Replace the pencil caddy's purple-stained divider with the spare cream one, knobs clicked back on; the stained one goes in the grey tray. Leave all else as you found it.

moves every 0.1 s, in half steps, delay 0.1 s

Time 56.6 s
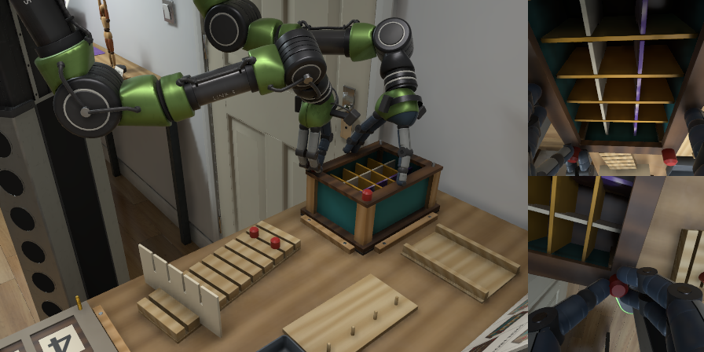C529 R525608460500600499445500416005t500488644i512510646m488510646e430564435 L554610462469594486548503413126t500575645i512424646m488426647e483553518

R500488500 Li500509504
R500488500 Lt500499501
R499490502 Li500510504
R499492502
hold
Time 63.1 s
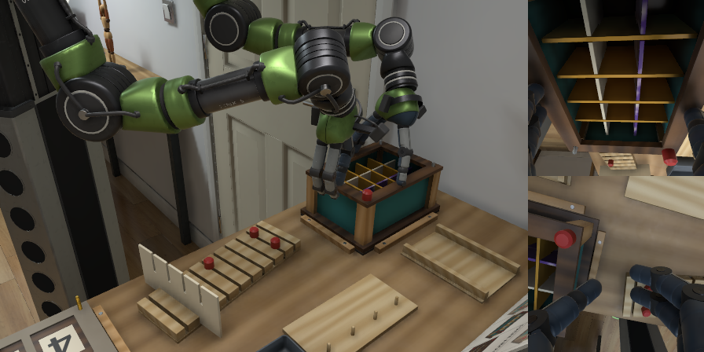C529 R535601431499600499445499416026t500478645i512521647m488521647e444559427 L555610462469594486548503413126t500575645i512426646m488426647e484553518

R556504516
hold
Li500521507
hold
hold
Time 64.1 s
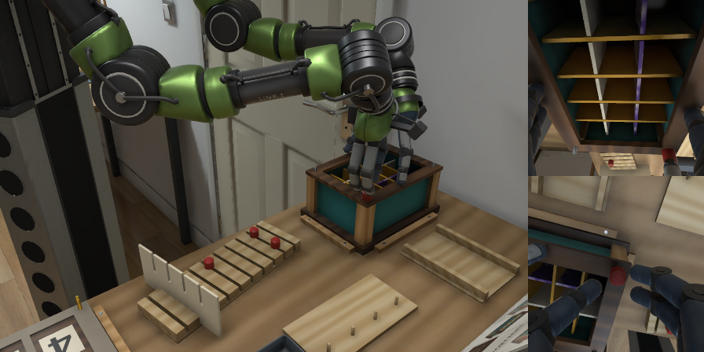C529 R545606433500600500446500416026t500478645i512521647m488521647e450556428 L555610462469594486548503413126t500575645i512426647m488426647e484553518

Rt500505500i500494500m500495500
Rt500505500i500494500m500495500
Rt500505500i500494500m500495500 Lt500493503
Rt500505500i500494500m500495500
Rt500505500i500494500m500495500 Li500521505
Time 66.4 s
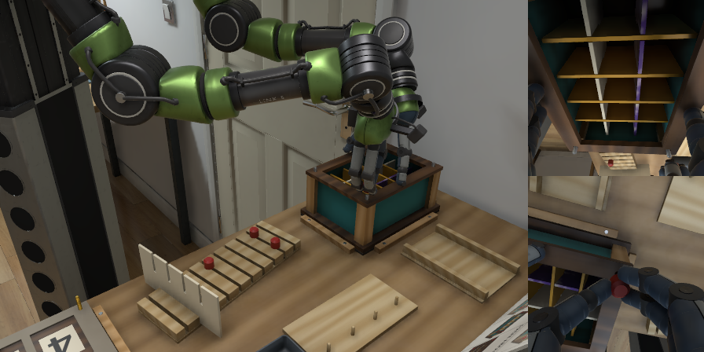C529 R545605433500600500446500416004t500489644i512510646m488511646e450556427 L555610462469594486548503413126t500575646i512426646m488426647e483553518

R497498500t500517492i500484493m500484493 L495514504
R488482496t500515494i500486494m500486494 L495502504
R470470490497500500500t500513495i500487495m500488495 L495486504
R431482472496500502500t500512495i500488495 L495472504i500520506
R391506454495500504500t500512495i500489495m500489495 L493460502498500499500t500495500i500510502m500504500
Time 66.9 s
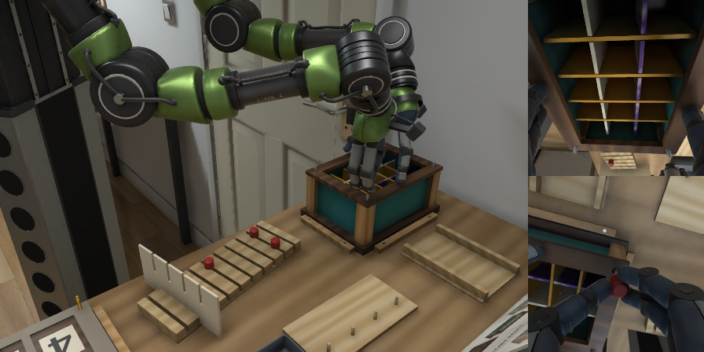C529 R543603432500600500446500416005t500488644i512510646m488511646e446558427 L554609462469594486548503413122t500569647i512435650m488426647e483554519

R361530441494500505500t500511496i500489496m500490496 L491448505501498496500t500492498i500502497m500512500
R350538435492500504500i500490496 L481444515506496489500t500494498i500497495
R348542436492500504500t500510496m500491496 L461474538514488473500t500493498i500499496m500510499
R349542437491500505500 L444508560522482459500t500491499i500504498m500510499
R351542438492500507500 L439534569524480456500t500490500i500509499m500511500
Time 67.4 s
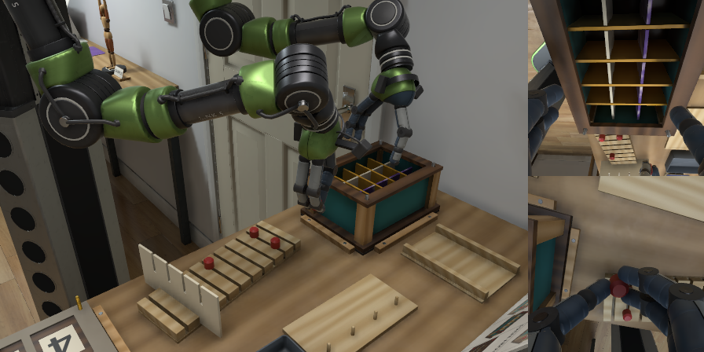C529 R515609420498600495446495416006t500488645i512511647m488511646e421567428 L551601465478597489552502415101t500559646i512442647m488440647e472560522

R354544441492500507500 L448536561522482461500t500489500i500510500m500511500
R366554445494500505500 L467526540515490474500t500489500i500511500m500512500
R384566451494500505500i500491496 Lt500489500i500511500m500511500
R423578466 L495506506t500489500i500511500m500512500
R461580482 Lt500488500i500511500m500512500
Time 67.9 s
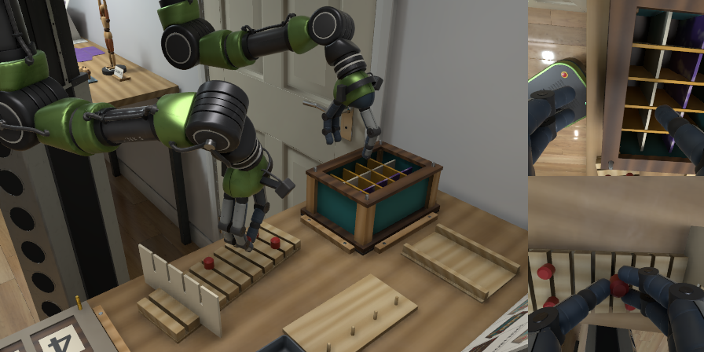C529 R487620408495599491446489417006t500488645i512511647m488511646e401568434 L543606475500600500560500420069t500543646i512457647m488456647e457565528

R486558495 Lt500488500i500512500m500512500
Lt500488500i500512500m500512500
Lt500497499i500502499m500502499
R498502503 Lt500492498i500506499m500506499
Lt500499500i500501500m500501500
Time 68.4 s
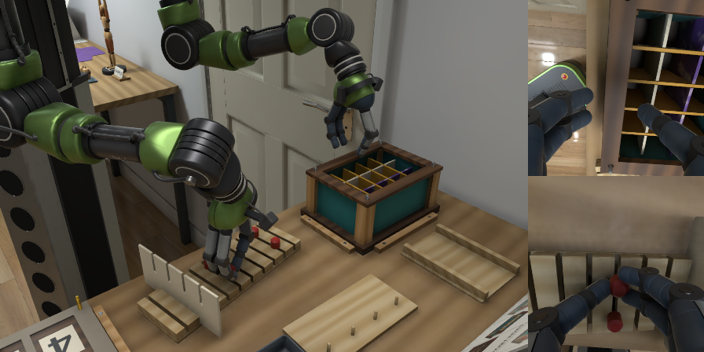C529 R484629406494599490446488417006t500488645i512511646m488511646e400568434 L544607475500600500560500420042t500529645i512470647m488470646e457565528

R499500502 Lt500494499i500505499m500504499
Lt500500501i500503501m500503501
Lt500497500i500503500m500502500
R497504500502500497500 Lt500501501i500499501m500499501
R496508499509500492500t500508497i500492497m500493497 Li500501500m500501500
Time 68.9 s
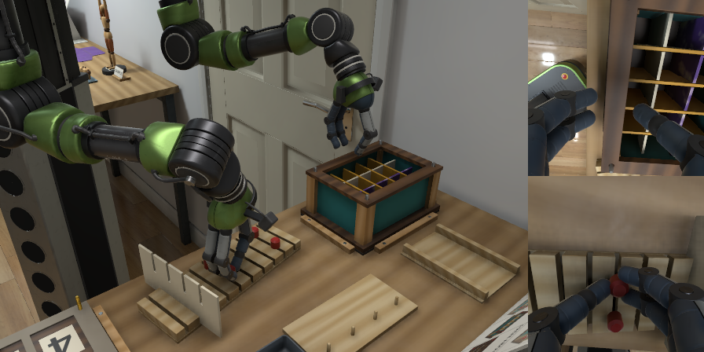C529 R484629406494599490446488417006t500488645i512511646m488511646e400568434 L544607475500600500560500420034t500525645i512475647m488474646e457565528

R496510499509500492500t500503499i500497499m500497499
Rt500499500i500501500m500501500 Lt500501500i500501500m500502500
R497504500t500498500i500502500m500502500
Rt500497500i500503500m500503500
Rt500496500i500504500m500504500
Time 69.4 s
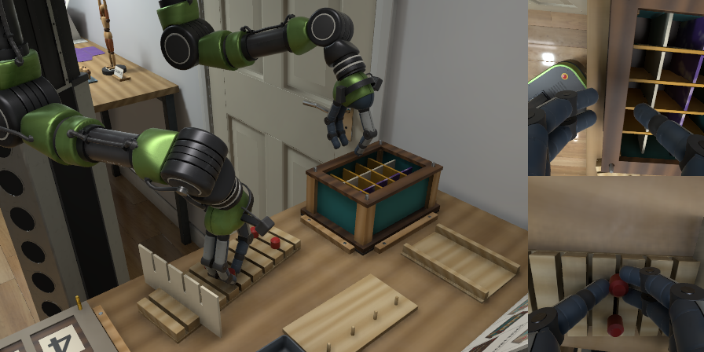C529 R484631406498600494446493416010t500485645i512513647m488513646e399568435 L544607475500600500560500420034t500526646i512475647m488475647e457565528

Rt500493500i500509500m500508500
Ri500507500
hold
Rt500497501
hold
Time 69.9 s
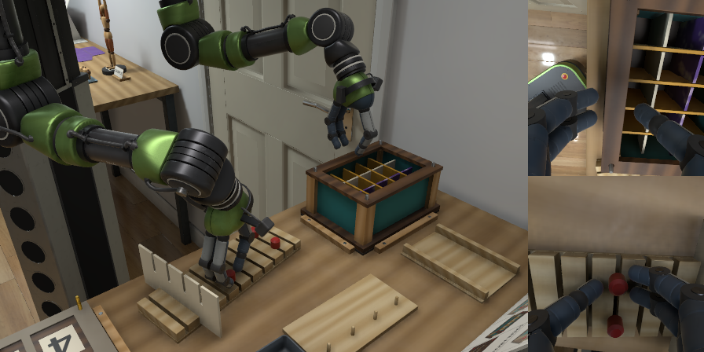C529 R484631406498600494446493416024t500479645i512520647m488521646e399568435 L544607475500600500560500420034t500526646i512475647m488475647e457565528

Rt500498501 L499508502500498500500
L498520503
L496530502
Rt500498500 L496532502t500497500i500503500m500502500
L497526500t500495500i500506500m500505500
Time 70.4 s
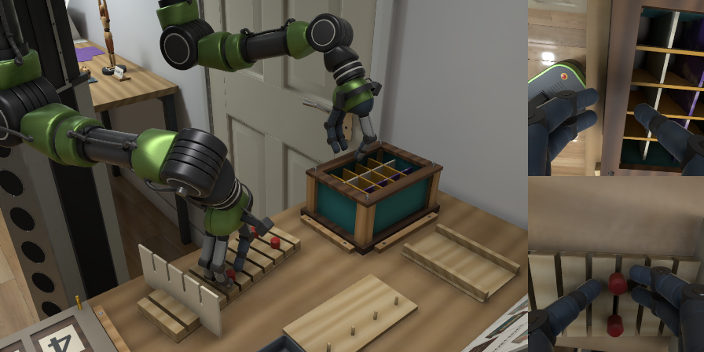C529 R484631406498600494446494416026t500478646i512521647m488521646e399568435 L544611475500600500560500420033t500526646i512476647m488475647e456566528

L499516502t500495500
Lt500495500i500506500m500505500
Lt500495500i500506500m500505500
Lt500495500i500506500m500505500
Lt500500499i500501500m500505500
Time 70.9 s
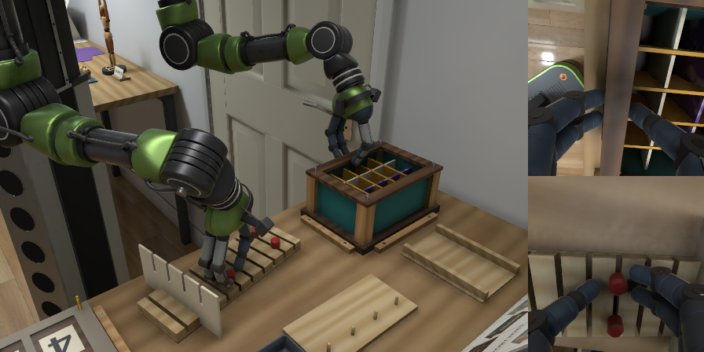C529 R484631406498600494446494416026t500477645i512521647m488521646e399568435 L544613475500600500560500420021t500520646i512482647m488481647e456566528

Lt500496498i500504498m500502499
Lt500487495i500511496m500508497
R499488502 L497496500t500478491i500516493m500514494
R499460502t500500501 L497486500t500476489i500519492m500517493
R504424505500502500500t500504500i500495500m500496500 L497472500
R513388513500504500500t500505500 L499454502
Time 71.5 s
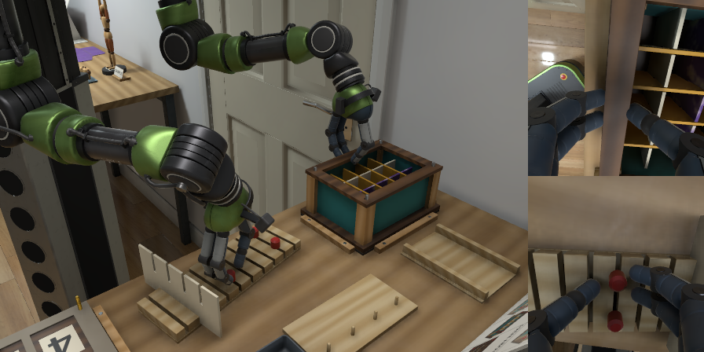C529 R484625406498600494445494416026t500477646i512520647m488521646e399568435 L543611475500600500560500420017t500517645i512483647m488483646e456566528

R535380530500506500500t500506500i500494500m500496500 L490448513t500478490m500517493
R572406558498512503500t500505500m500496500 L469456540
R603440582496518505500t500502499i500498499m500499500 L448472568
R623466600496522505500t500506498i500495498m500495499 L431486593
R629474604498522503500t500501500i500499500m500500501 L423496603
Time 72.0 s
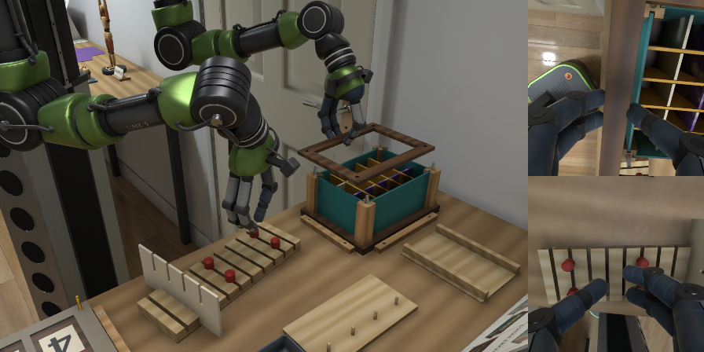C529 R497609416495600492439491421014t500484645i512514646m488516646e406568432 L538604482500600500560500420017t500517645i512483647m488483646e452566530

R629478607498522503500t500504499i500497499m500497499 L420502607
R631478606498522503500t500507497i500495498m500495498 L417504608
R629480604496522502500t500499501i500501501m500499500 L417504608
R630482603496522502500 L419502602
R627488600496522502500 L426502592
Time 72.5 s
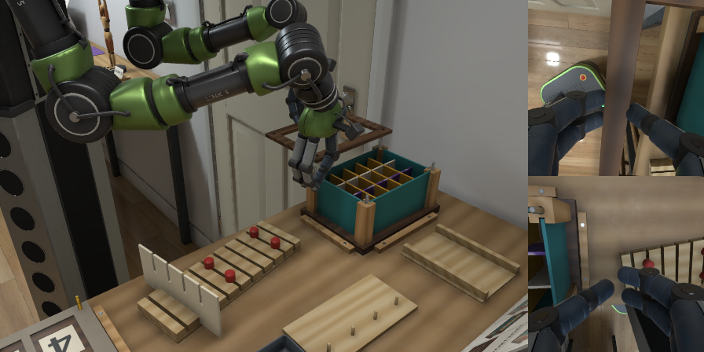C529 R527604440490599490427486433008t500487645i512512646m488513646e434563432 L520604506500600500560499420017t500517645i512483647m488483646e427567540

R614502591498520503500 L441502573
R581532565499514502500i500501500 L463502545
R548548539 L481500521
R519542515500504497500
hold
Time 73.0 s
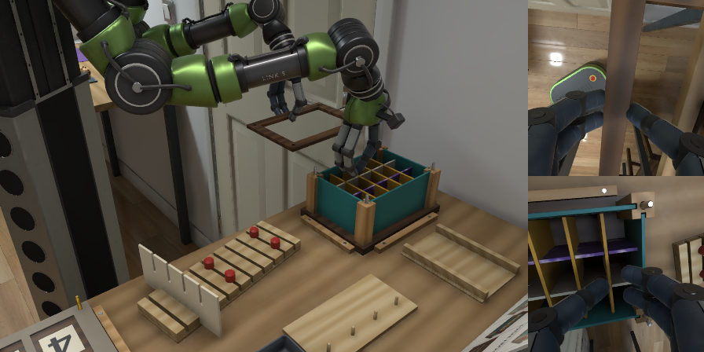C529 R543609453487599490421483441011t500485646i512514647m488514646e451556438 L513605516500600500560500420017t500517645i512483647m488483646e418566540

hold
hold
hold
hold
hold
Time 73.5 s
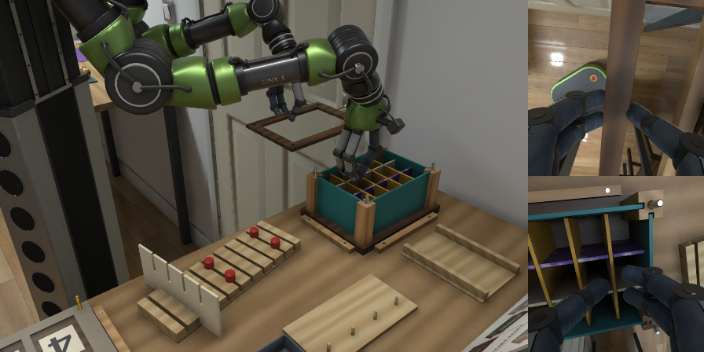C529 R543610453488599490421484441011t500485646i512514647m488514646e450556438 L513605516500600500560500420017t500517645i512483647m488483646e418566540

hold
hold
hold
R494512498
R494524498502498501500
R494532498
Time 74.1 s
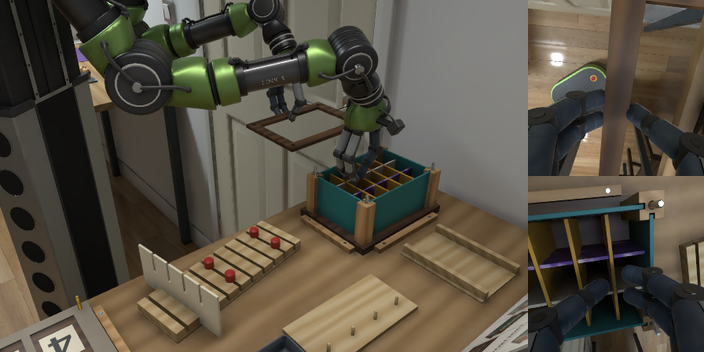C529 R543612453488599490421484441011t500485646i512514647m488514646e450556437 L513605516500600500560500420017t500517645i512483647m488483646e418566540

R497530498
R498528499500500500500
R498526499t500505500i500495500m500496500
R497518500t500506500m500495500
R497510500i500495500
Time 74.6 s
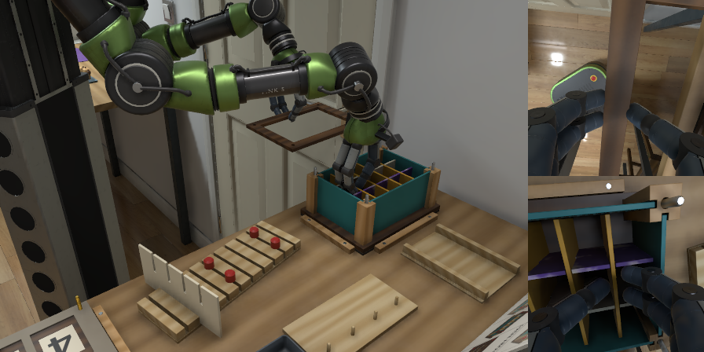C529 R543618452487599490421484440006t500488646i512511647m488511647e450556437 L513605516500600500560500420017t500517645i512483647m488483646e418566540

R497504500t500506500i500494500m500495500
Rt500501500i500494500m500495500
Rt500503498i500497498m500498499
Rt500509495i500493496m500494497
Rt500516492i500490494m500491495
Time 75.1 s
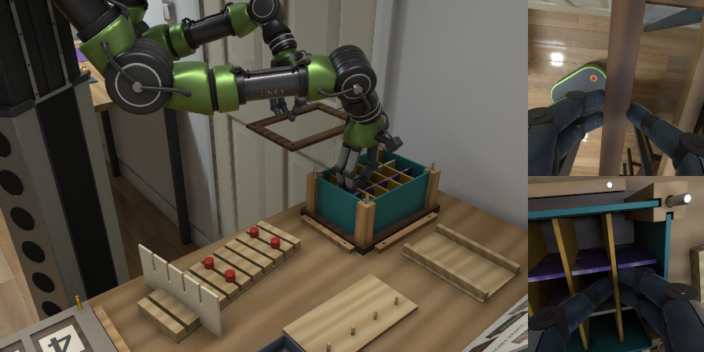C529 R543619453487599490421484440000t500491645i512508647m488508647e450556437 L513605516500600500560500420017t500517645i512483647m488483646e418566540

Rt500516492i500488495m500489495
R498492499i500488495m500489495
R497480500
R497460500i500488494
R497440500
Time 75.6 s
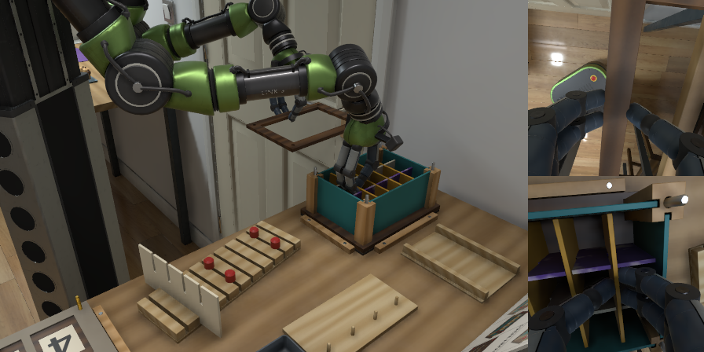C529 R543616453487599490421484440000t500492645i512508647m488508646e450556437 L513605516500600500560500420017t500517645i512483647m488483646e418566540

R498426499
R498418499 Lt500479491i500519492m500518492
R498414499
R497412500
R489404494
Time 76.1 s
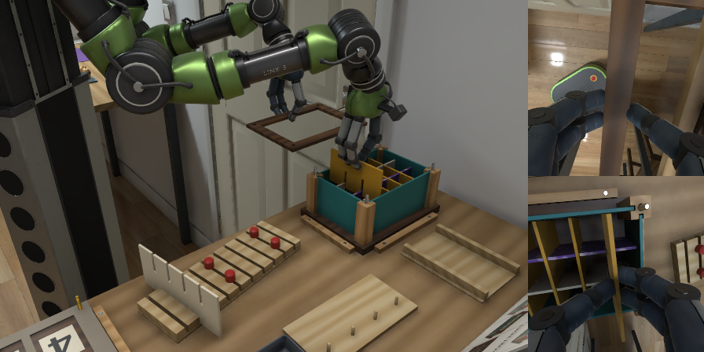C529 R543602453487599491421484440000t500492645i512508646m488508646e451556437 L513605516500600500560500420017t500518645i512484646m488484646e418566540

R477390484500498500500
R448408465500496500500
R414458441499494502500
R384510421499492502500
R367542410500490503500
